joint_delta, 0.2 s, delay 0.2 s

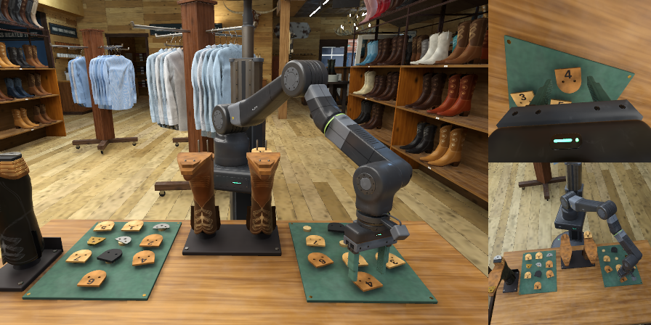R joints -51 75 41 0 63 14, 556 509 752, 0 1 -100, 60 -80 -1, 69. Torso joints 436. Base. Camera 1266 435 1209, -92 -29 -28, -30 95 -1

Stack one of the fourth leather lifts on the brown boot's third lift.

R497522487497500504500 B500500500
